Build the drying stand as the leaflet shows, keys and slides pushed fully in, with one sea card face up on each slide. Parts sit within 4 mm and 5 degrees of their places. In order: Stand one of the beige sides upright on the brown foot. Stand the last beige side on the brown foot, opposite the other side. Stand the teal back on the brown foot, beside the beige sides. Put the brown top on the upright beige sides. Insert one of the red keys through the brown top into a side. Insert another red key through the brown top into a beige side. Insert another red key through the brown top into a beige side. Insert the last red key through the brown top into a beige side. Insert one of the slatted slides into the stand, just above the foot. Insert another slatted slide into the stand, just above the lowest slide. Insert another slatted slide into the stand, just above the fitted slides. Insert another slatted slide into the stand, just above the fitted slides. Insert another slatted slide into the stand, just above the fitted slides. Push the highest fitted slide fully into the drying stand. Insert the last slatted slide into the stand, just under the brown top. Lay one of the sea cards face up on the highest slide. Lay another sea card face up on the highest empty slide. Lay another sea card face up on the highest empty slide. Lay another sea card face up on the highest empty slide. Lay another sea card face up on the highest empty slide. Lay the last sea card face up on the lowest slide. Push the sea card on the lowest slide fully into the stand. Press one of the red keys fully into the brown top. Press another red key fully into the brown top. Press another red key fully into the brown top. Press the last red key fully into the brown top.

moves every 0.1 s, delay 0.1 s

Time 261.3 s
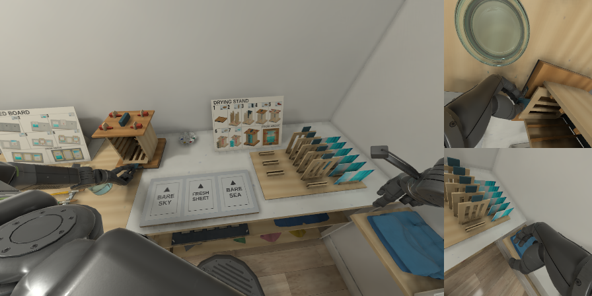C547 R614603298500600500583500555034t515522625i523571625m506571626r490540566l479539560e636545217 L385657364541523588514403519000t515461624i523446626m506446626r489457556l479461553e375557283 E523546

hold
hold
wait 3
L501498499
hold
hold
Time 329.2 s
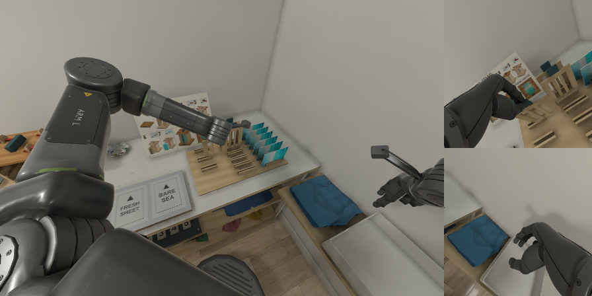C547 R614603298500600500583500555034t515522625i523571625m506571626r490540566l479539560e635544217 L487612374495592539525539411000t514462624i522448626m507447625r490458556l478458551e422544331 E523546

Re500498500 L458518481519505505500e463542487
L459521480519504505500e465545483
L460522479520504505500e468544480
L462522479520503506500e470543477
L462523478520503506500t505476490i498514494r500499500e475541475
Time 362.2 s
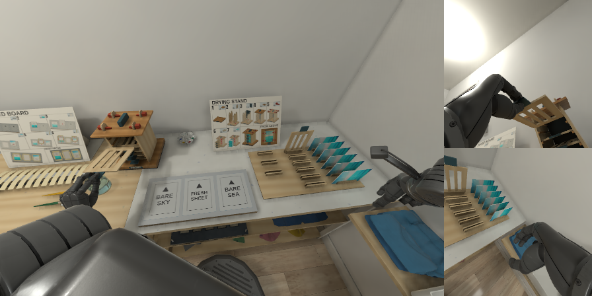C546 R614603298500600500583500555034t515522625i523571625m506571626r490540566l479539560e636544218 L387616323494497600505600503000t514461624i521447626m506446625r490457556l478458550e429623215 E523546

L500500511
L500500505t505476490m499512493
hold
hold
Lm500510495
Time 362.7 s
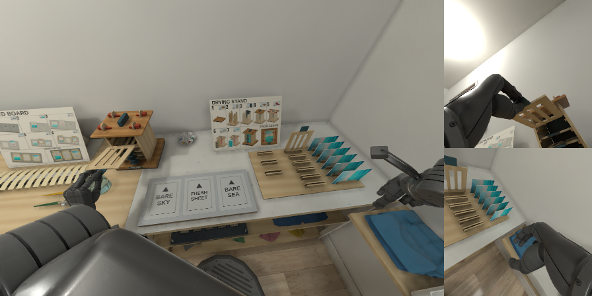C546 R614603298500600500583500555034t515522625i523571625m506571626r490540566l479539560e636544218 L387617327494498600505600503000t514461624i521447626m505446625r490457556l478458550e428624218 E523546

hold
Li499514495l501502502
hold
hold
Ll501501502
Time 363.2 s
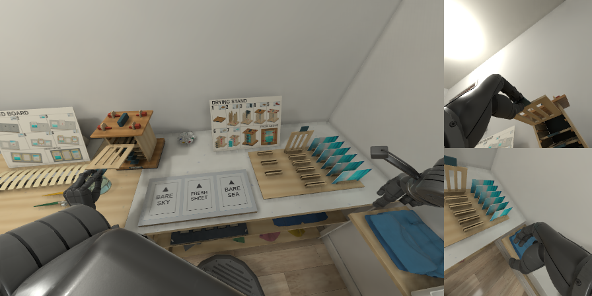C546 R614603298500600500583500555034t515522625i523571625m506571626r490540566l479539560e636544218 L387617327494498600505600503000t514461624i523448626m504446625r490457556l479460552e428624218 E523546

Ll501501502
Li497511495
hold
hold
hold
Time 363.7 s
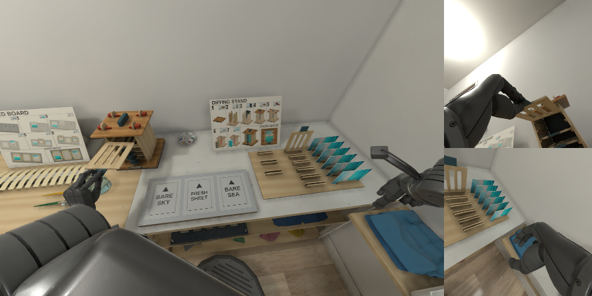C546 R614603298500600500583500555034t515522625i523571625m506571626r490540566l479539560e636544218 L387617327494498600505600503000t514462625i523449626m504446625r490457556l479461554e428624218 E523546

hold
L501498503499499498500
L501498506497499497500
L501498508497499496500
L500499510498499497500
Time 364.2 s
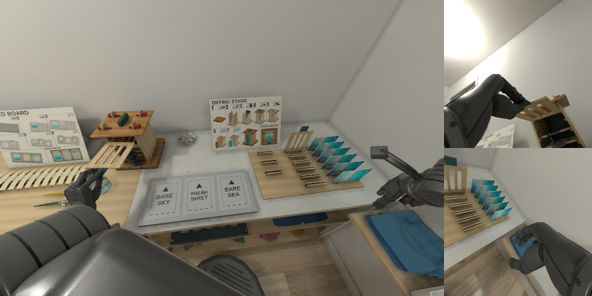C546 R614603298500600500583500555034t515522625i523571625m506571626r490540566l479539560e636544218 L387616328493500600508600500000t514462625i523449626m504446625r490457556l479461554e428624217 E523546

L499500516
L498502524
L497505532
L497509538
L497511545499500500500
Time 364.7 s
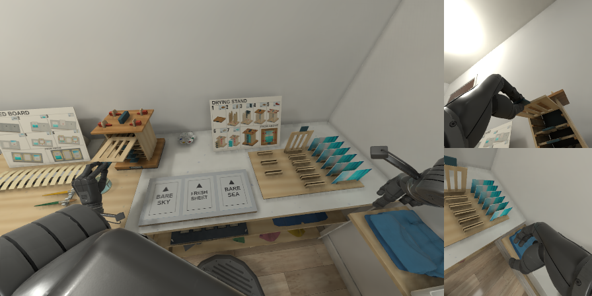C546 R614603299500600501583500555034t515522625i523571625m506571626r490540566l479539560e636544219 L386618340492501600510600500000t513462625i523450626m504447625r490457556l479461554e426628228 E523546

L497512550498501500500
L497512551
L497511550i499505498l500501501
L498511549
L498514552497501498500m500509497
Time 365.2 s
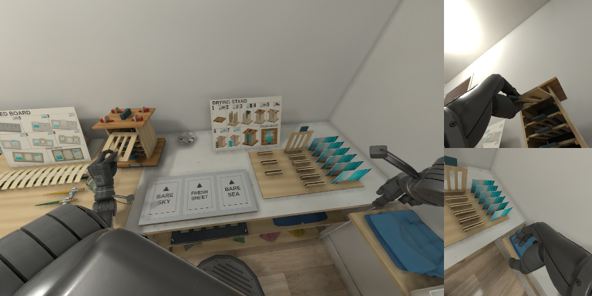C546 R614603299500600501583500555034t515522625i523571625m506571626r490540566l479539560e636544220 L384623362493501600509600500000t515457623i523452625m504449624r490456555l479462554e421631249 E523546

L497509539500501499500t504479491m500502499
L498508523501500499500
L499504509501500499500
hold
hold
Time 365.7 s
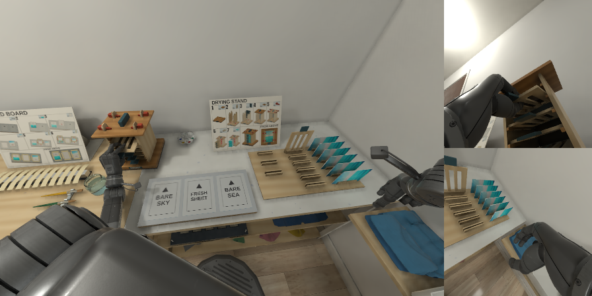C547 R614603298500600500583500555034t515522625i523571625m506571626r490540566l479539560e636544217 L383626372493499600509600502000t515456623i523451625m504447625r490456555l479462555e420631259 E523546

hold
hold
hold
hold
hold
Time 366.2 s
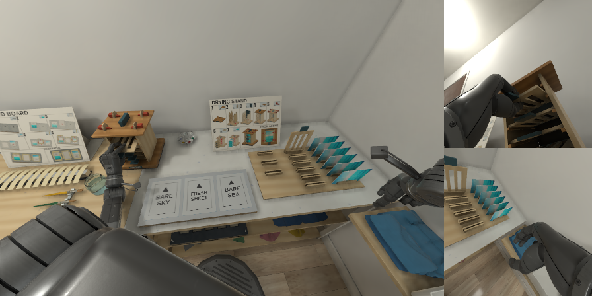C547 R614603298500600500583500555034t515522625i523571625m506571626r490540566l479539560e636544218 L383626372493499600510600501000t515456623i523451625m504447625r490456556l479462555e420631259 E523546

hold
Lt503485494m500503499
Lt501495498i500501500m500501500
Lt499501500i501498501m500499500
Lt499502500i501497501m500499500
Lt499503500i501497501m500498500
Lt499503499i500497500m500497499
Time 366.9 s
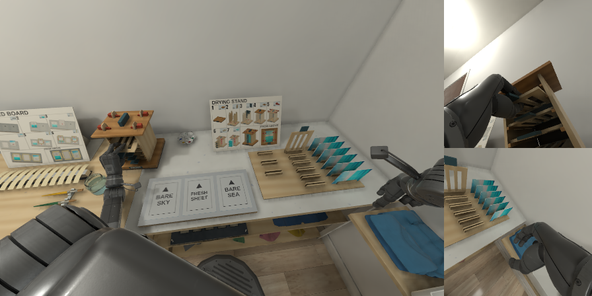C547 R614603298500600500583500555034t515522625i523571625m506571626r490540566l479539560e636544218 L383626371493500600510600501000t515459623i524449626m504445625r490456556l479462555e420631259 E523546

Lt500506500i500493500m500494500r500500502l500500501
Lt500509500i500488500m501494500r500503503l500500502
Lt500508501i500491499m502496501r500502506l501500502
Lt501503501r500501503l501500502
L500500501500500501500r500501507
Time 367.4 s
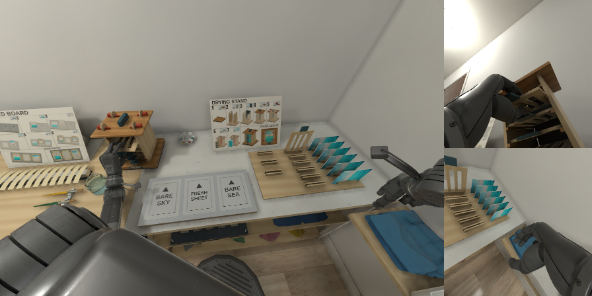C547 R614603298500600500583500555034t515522625i523571625m506571626r490540566l479539560e636544218 L383626371493499600510599501014t514468624i524438626m506439625r490459560l479462557e420631259 E523546

L500500501499499504500t501500501r500501505
L500499501499499506500l500499501
L500499500499499505500r500500502
Ll500499501
Ll500499501
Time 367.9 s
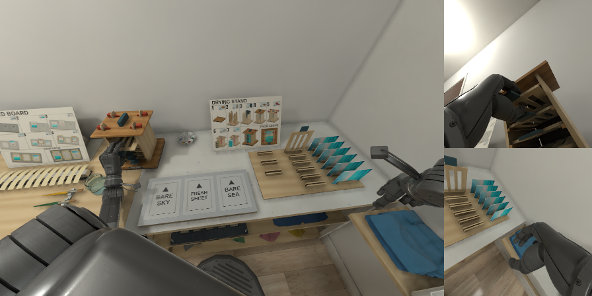C547 R614603298500600500583500555034t515522625i523571625m506571626r490540566l479539560e636544218 L383626371492500600504600500014t515468625i524438626m506439625r490460566l478461559e419631259 E523546

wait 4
L500499499
hold
hold
hold
L501499492
L502499484
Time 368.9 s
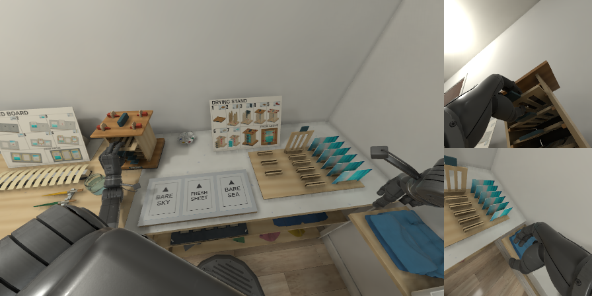C547 R614603298500600500583500555034t515522625i523571625m506571626r490540566l479539560e636544217 L383626371492500600504600500014t515468625i524438626m506439625r490460566l478461559e419631257 E523546

L502500477
L502500475
L502500475
L502499475
L502499476
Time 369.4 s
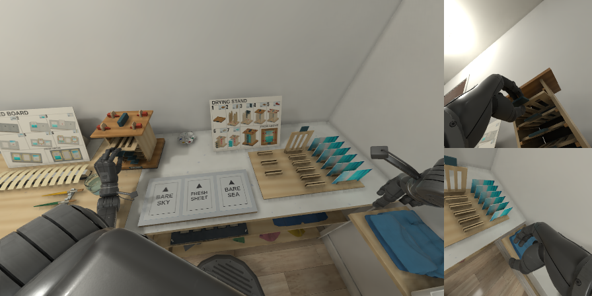C546 R614603298500600500583500555034t515522625i523571625m506571626r490540566l479539560e636544218 L384626360492501600504600500014t515468625i524438626m506439625r490460566l478461559e420631248 E523546

L502498477
L502493485
L501489493
L501491499
L501496500
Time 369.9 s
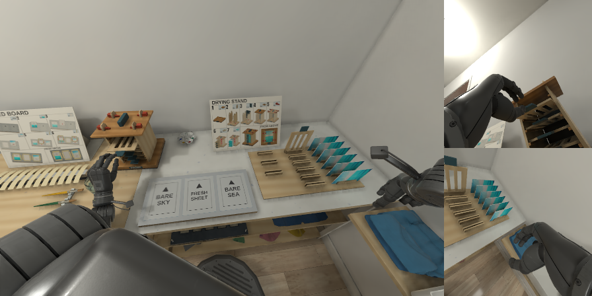C546 R614603298500600500583500555034t515522625i523571625m506571626r490540566l479539560e636544218 L385624351492501600504600500014t515468625i524438626m506439625r490460566l478461559e422630239 E523546

hold
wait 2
L500499502
L500499505
L500500507
L500500507
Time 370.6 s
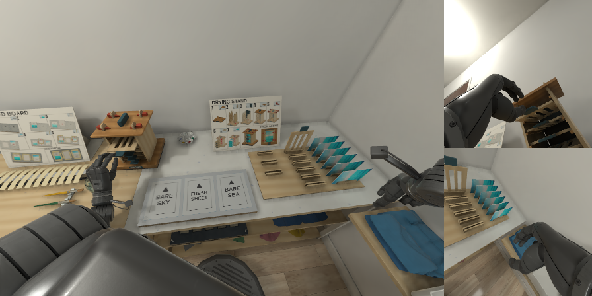C546 R614603298500600500583500555034t515522625i523571625m506571626r490540566l479539560e636544218 L385623351492500600504600500014t515468625i524438626m506439625r490460566l478461559e422630239 E523546

L500500507
L500499507
L500499507
L500499507
L500500507
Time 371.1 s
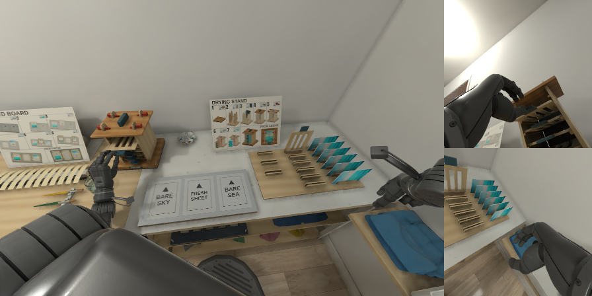C546 R614603298500600500583500555034t515522625i523571625m506571626r490540566l479539560e636544218 L385623355492500600504600500014t515468625i524438626m506439625r490460566l478461559e421630241 E523546

L500500506
L500500506
L500499507
L500499507
L500500507
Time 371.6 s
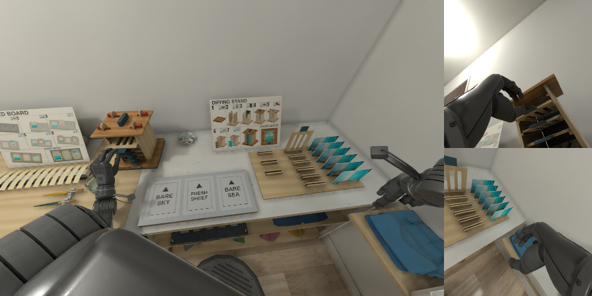C546 R614603298500600500583500555034t515522625i523571625m506571626r490540566l479539560e636544218 L384623358492500600504600500014t515468625i524438626m506439625r490460566l478461559e420631245 E523546

L499500506
L499499506
L500499507
L500499507
L500500507
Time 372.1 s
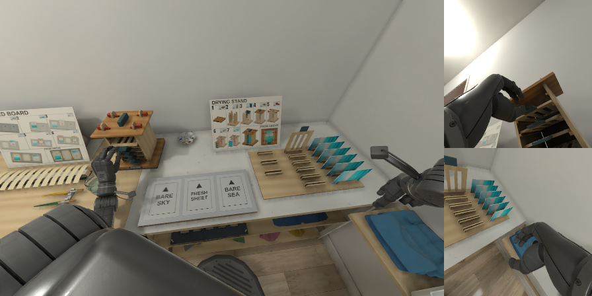C546 R614603298500600500583500555034t515522625i523571625m506571626r490540566l479539560e636544218 L384623361492500600504600500014t515468625i524438626m506439625r490460566l478461559e420631247 E523546

L500500506
L500500506
L500499507
L500499507
L500499507
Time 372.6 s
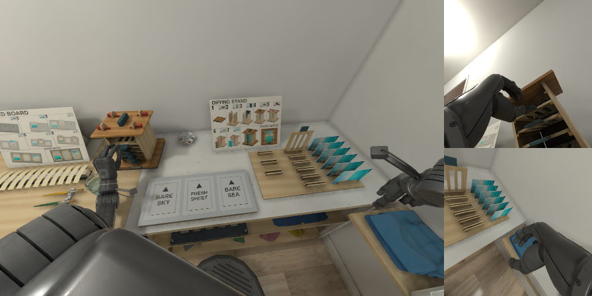C546 R614603298500600500583500555034t515522625i523571625m506571626r490540566l479539560e636544218 L384623364492500600504600500014t515468625i524438626m506439625r490460566l478461559e419631251 E523546

L500500506
L500500505
hold
hold
hold
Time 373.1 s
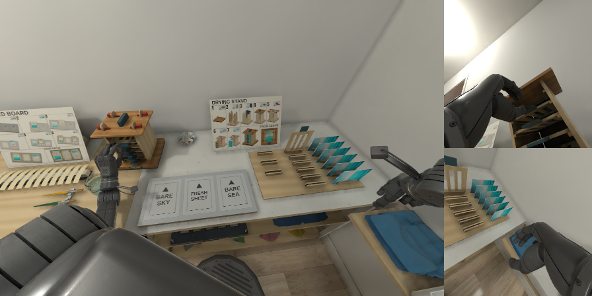C547 R614603298500600500583500555034t515522625i523571625m506571626r490540566l479539560e636544218 L384623366492500600504600500014t515468625i524438626m506439625r490460566l478461559e419631252 E523546

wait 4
R494495506 L501498493
R486490512 L502497485
R475483519 L503497482
R468479523 L505497485
R463476525 L511498493498501500500
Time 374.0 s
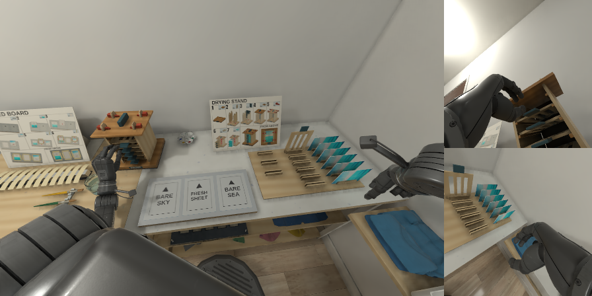C546 R605597305500600501583500555034t515522625i523571625m506571626r490540566l479539560e633540229 L385622360492501600504600500014t515468625i524438626m506439625r490460566l478461559e420631246 E523546

R463476524 L520498501495501500500
R470480519e484481533 L532497507492501500500
R479486513 L542496508490500500500
R490493506 L548495509488500501500
L552495509486501501500
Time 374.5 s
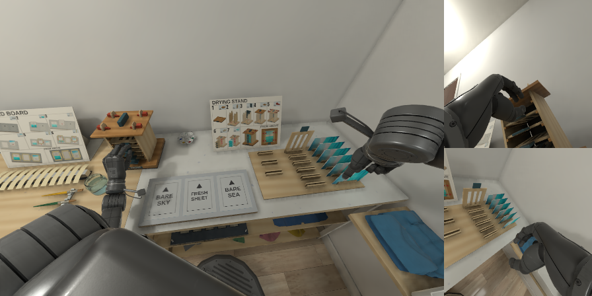C547 R592589312500600500583500555034t515522625i523571625m506571626r490540566l479539560e628532242 L399621362493513599504599487014t515468625i524438626m506439625r490460566l478461559e425632240 E523546

R501499500 L553495512485502500500
L552497514484503500500
L546498516485504500500
L540498517486504500500
L530498515489503499500
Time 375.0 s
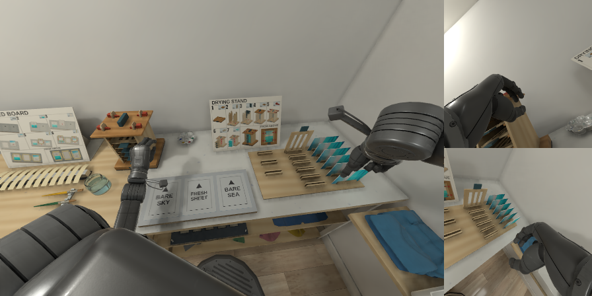C547 R591589313500600500583500555034t515522625i523571625m506571626r490540566l479539560e627532244 L424621369497539592502592462014t515468625i524438626m506439625r490460566l478461559e430633238 E523546

L521498510493503499500
L511498505496502500500
hold
hold
hold
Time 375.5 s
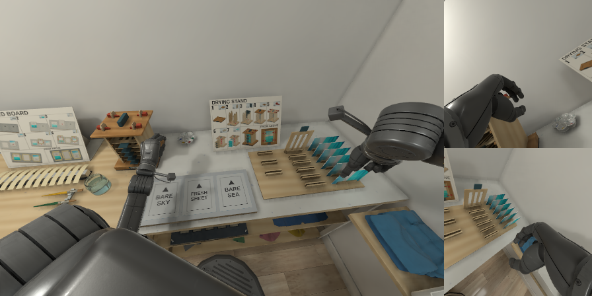C547 R591589313500600500583500555034t515522625i523571625m506571626r490540566l479539560e627532244 L432621372500547588502588453014t515468625i524438626m506439625r490460566l478461559e429634243 E523546

hold
R501500500
R502500501
R502500501
hold
hold
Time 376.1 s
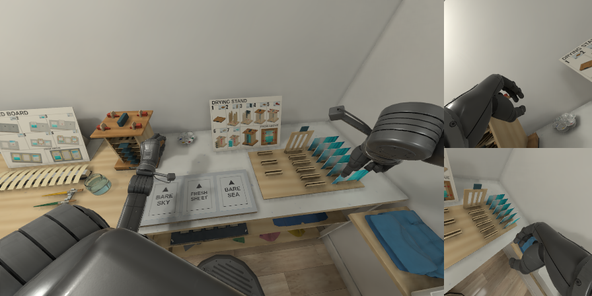C547 R592589313500600500583500555034t515522625i523571625m506571626r490540566l479539560e627532244 L432621372500547588502588453014t515468625i524438626m506439625r490460566l478461559e429633242 E523546

hold
B501498500
B506490500
B512480500
L505499501500500500500 B518469500
L508498501 B523460500
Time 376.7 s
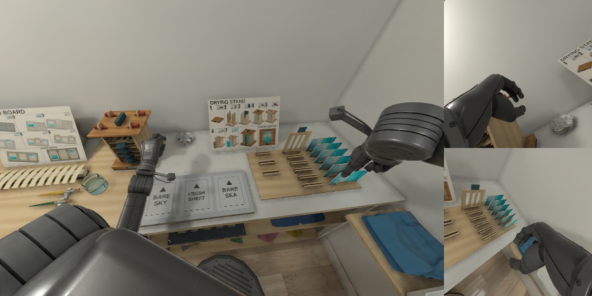C546 R592588313501600500583499555034t515522625i523571625m506571626r490540566l479539560e628532243 L433621373500547588502588453014t515468625i524438626m506439625r490460566l478461559e429633243 E523546

B528451501
B532446501
B534443500
B534442500
B534442500
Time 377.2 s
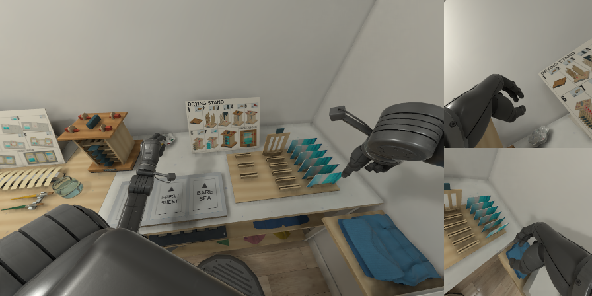C547 R592589313500600500583500555034t515522625i523571625m506571626r490540566l479539560e623532243 L432621372500547588502588453014t515468625i524438626m506439625r490460566l478461559e425634242 E523546

B532445501
B529449500
B525457500
B520466500
B515475501
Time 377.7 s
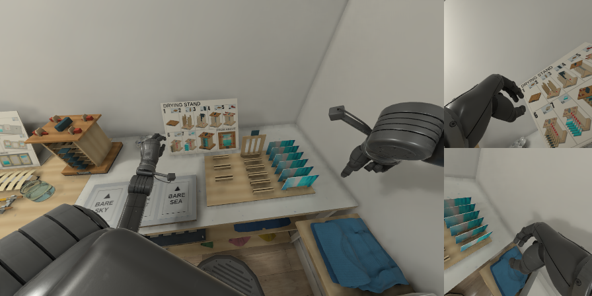C547 R591589313499600500583500555034t515522625i523571625m506571626r490540566l479539560e623532243 L431620372500547588501588453014t515468625i524438626m506439625r490460566l478461559e425634242 E523546

B508485501
hold
hold
hold
hold
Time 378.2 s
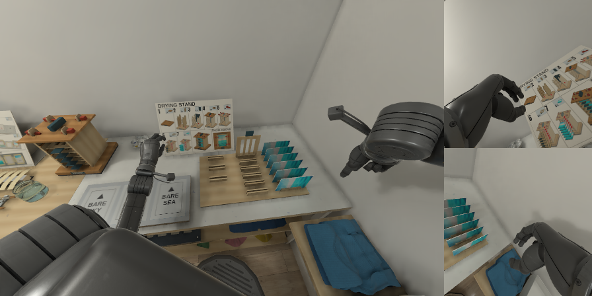C547 R591589313500600500583500555034t515522625i523571625m506571626r490540566l479539560e627532244 L432621372500547588502588453014t515468625i524438626m506439625r490460566l478461559e429633242 E523546

hold
hold
hold
hold
hold
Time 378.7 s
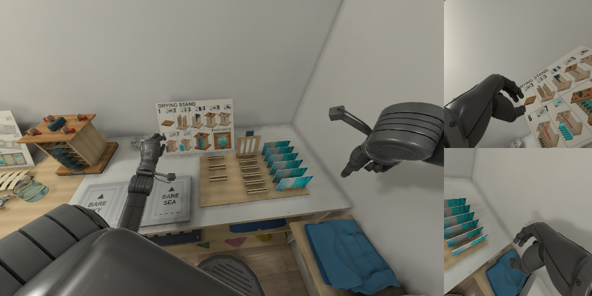C547 R592589313500600500583500555034t515522625i523571625m506571626r490540566l479539560e626532243 L432621372500547588502588453014t515468625i524438626m506439625r490460566l478461559e428634242 E523546

hold
hold
hold
L508499503498501499500t500505500i500495500m500494500
L517498507495501499500t500508500i500493500m500492500
L529496512492502498500
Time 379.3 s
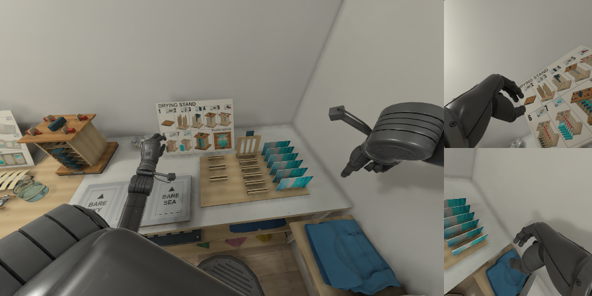C547 R592589313500600500583500555034t515522625i523571625m506571626r490540566l479539560e627532244 L433621373501548588502588452016t515468625i524437626m506438625r490460566l478461559e429634243 E523546

L538495515489503498500
L546492517486504498500
L550489517484504498500e503501542
L551487516484504498500e506499547
L550487515484503498500e516498550
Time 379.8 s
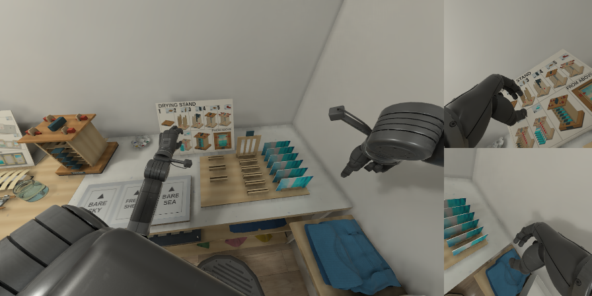C547 R592589313500600500583500555034t515522625i523571625m506571626r490540566l479539560e627532243 L456618381508567574502574433029t515475625i524431626m506431625r490460566l478461559e433635263 E523546

L551487514484503499500
L552486514483503500500e526491556
L552487514483502500500e526485558
L552487514482501500500e525478559
L553489513482501501500e528473556
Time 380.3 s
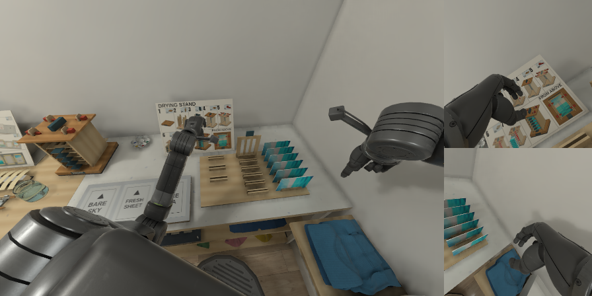C547 R591589313500600500583500555034t515522625i523571625m506571626r490540566l479539560e627532243 L483613388511585551500551414030t515476625i524431626m506431625r490460566l478461559e446630291 E523546

L552490513482500502500e528468554
L554493511482499502500e530464549
L554494509483497502500e529459546
L555497507483496503500e530456541
L554499505484495504500e532453536
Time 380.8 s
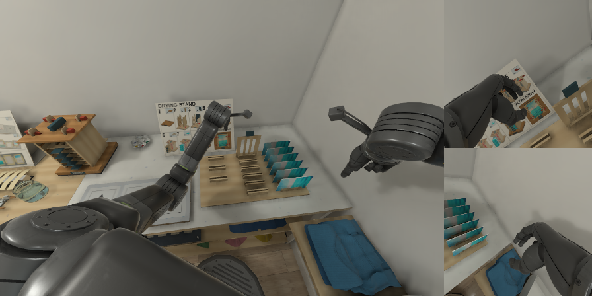C547 R591589313500600500583500555034t515522625i523571625m506571626r490540566l479539560e626532243 L508610393508597525500525403030t515476625i524431626m506431625r490460566l478461559e458615311 E523546

L550500500486494503500e536457525
L545500497489493503500e541464513
L534501495492494502500
L524500494495495501500
L512500496
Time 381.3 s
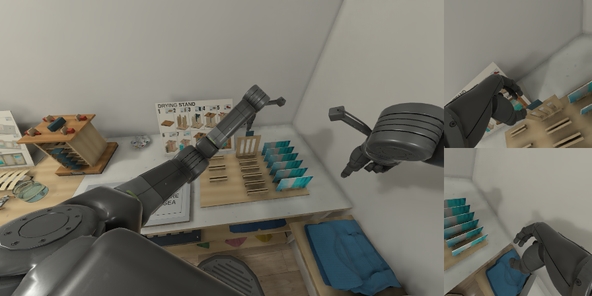C547 R591589313500600500583500555034t515522625i523571625m506571626r490540566l479539560e626532243 L531611392501600502510502401030t515476625i524431626m506431625r490460566l478461559e476596322 E523546

L503500498499499500500
hold
hold
hold
hold
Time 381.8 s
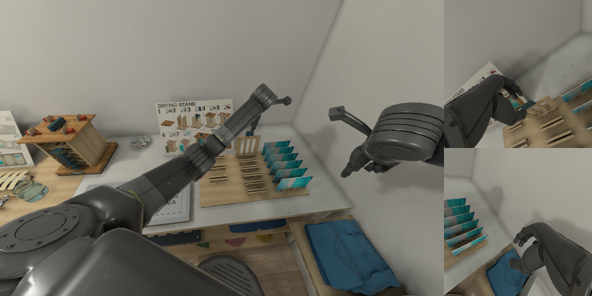C547 R591589313500600500583500555034t515522625i523571625m506571626r490540566l479539560e626532243 L535611391500600500513500401030t515476625i524431626m506431625r490460566l478461559e480593322 E523546

hold
hold
hold
L497498499
hold
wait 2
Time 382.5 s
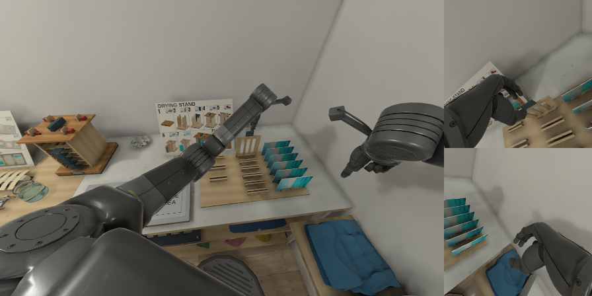C547 R591589313500600500583500555034t515522625i523571625m506571626r490540566l479539560e626532243 L534611391500600500513500401030t515476625i524431626m506431625r490460566l478461559e480594322 E523546

L498504500t500494500i500506500m500505500
L498509501
L498517501t500494500i500506500m500505500
L498520500t500495500i500506500m500505500
L498518499t500495500i500506500m500505500
L498512499t500495500i500506500m500505500
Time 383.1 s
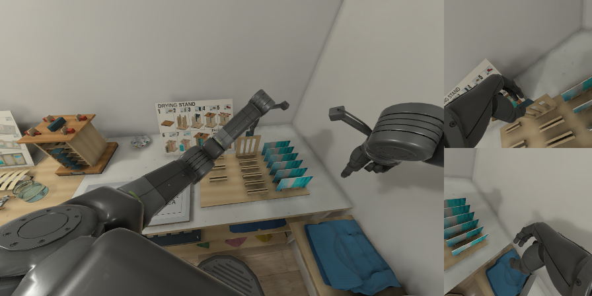C547 R591589313500600500583500555034t515522625i523571625m506571626r490540566l479539560e626532243 L534619392500600499513499401015t515468625i524439626m506438625r490460566l478461559e478597320 E523546

L499506500t500495500i500506500m500505500
Lt500495500i500506500m500505500
Lt500495500i500506500m500505500
L499498499t500499500i500502500m500505500
Lt500498499i499503499
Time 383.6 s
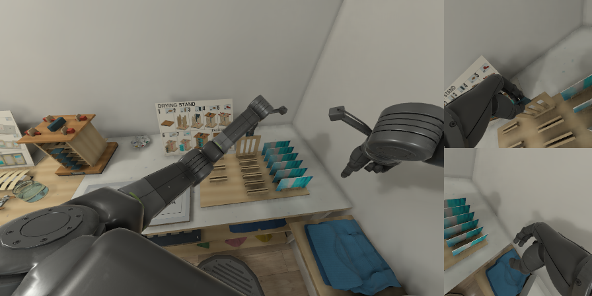C547 R591589313500600500583500555034t515522625i523571625m506571626r490540566l479539560e626532243 L534621392500600500513500401003t515463625i525446627m506444626r490460566l478461559e478598320 E523546

Lt501488496i498508497m500504498r500500499
Lt502477491i497509496m500506495r500500497l501500497
Lt503470487i497511495m499509494
Li497511495r500500497
Lt504471488i497512495r500500497l501499498
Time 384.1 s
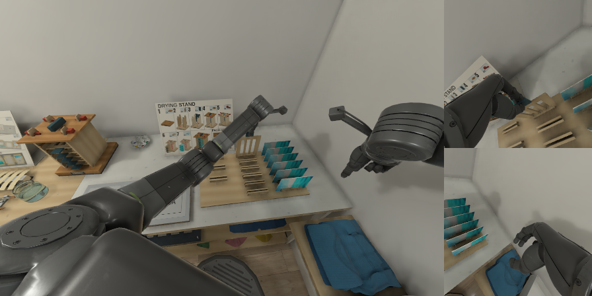C547 R591589313500600500583500555034t515522625i523571625m506571626r490540566l479539560e626532243 L534621392500600500513500401000t515463625i523449626m506448624r490460563l479461557e478598320 E523546

Ll501499498
Lr500500497l500500498
L499497499r500500497l500500498
L499490499
L499481499r500499497l500499498
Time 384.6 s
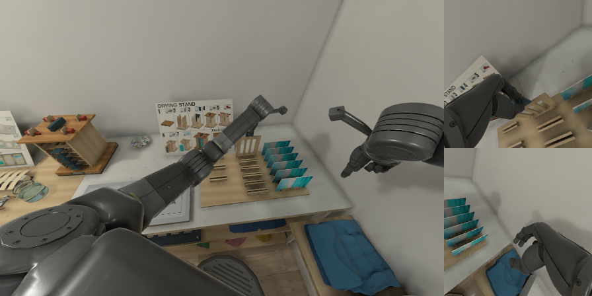C547 R591589313500600500583500555034t515522625i523571625m506571626r490540566l479539560e626532243 L534621392500600500513500401000t514463625i523449626m505448624r490460559l479460554e479598320 E523546

L498472500
L498469499
L498473497r499499499l500499499
L497481495
L495486491
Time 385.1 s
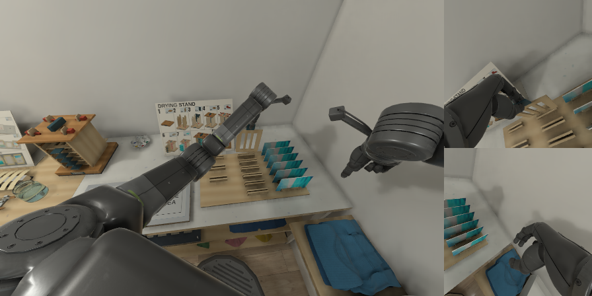C547 R591589313500600500583500555034t515522625i523571625m506571626r490540566l479539560e626532243 L534609391500600500513500401000t513463625i523450626m505448624r490459557l478459552e480593322 E523546

L493488489i498511495r500499499
L494492491
hold
hold
hold
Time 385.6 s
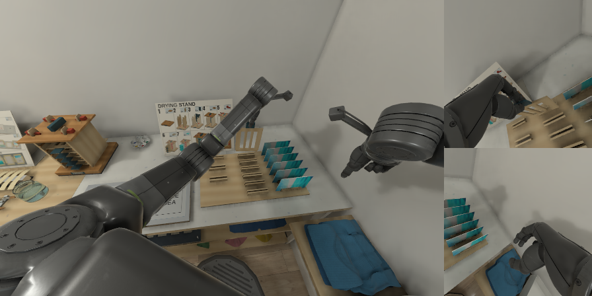C547 R591589313500600500583500555034t515522625i523571625m506571626r490540566l479539560e626532243 L532604388500600500513500401000t513463625i524451625m505447624r490458556l478458551e479594322 E523546

hold
hold
L499498499
hold
Lt506470487i497509496
hold
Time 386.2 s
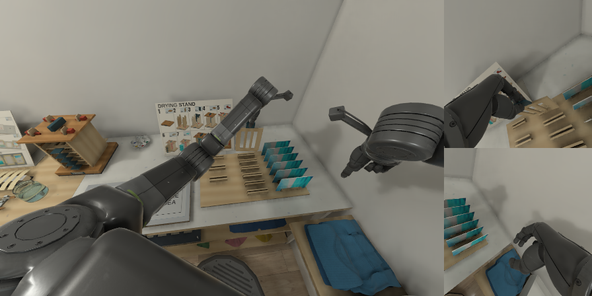C547 R591589313500600500583500555034t515522625i523571625m506571626r490540566l479539560e626532243 L532604388500600500513500401000t513463625i524451625m505447624r490458556l478458551e479594322 E523546

hold
B499502501
B496510505
B491521511
B486533517
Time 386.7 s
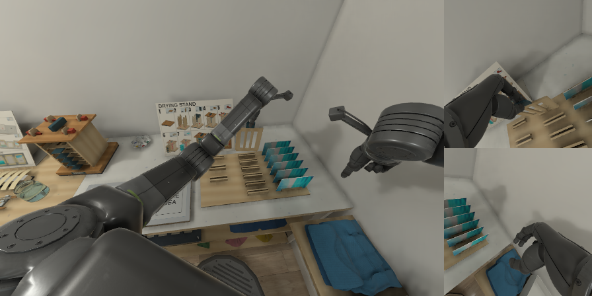C547 R591589313499600500583500555034t515522625i523571625m506571626r490540566l479539560e625532243 L532604388500600500513500401000t513463625i523450625m505447624r490458556l478458551e477594322 E523546

B482542522
B479551527
B476557530
B474560532
Lm501509496 B472562533
